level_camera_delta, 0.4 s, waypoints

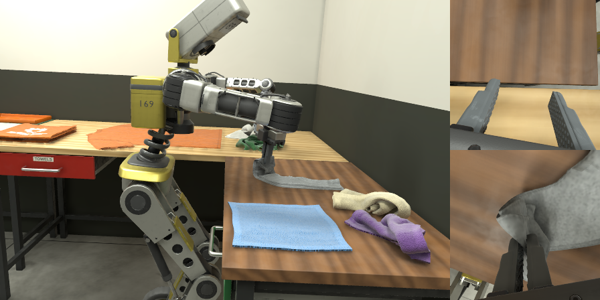R 162 320 1273, -9 99 14, 53 16 -83, 6. L 177 265 1564, -8 88 -46, -98 0 19, 55. Base. Camera 1184, 1 22 97, 100 -5 0

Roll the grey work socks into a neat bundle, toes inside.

R504498494508500505499 L500500500 B500500500
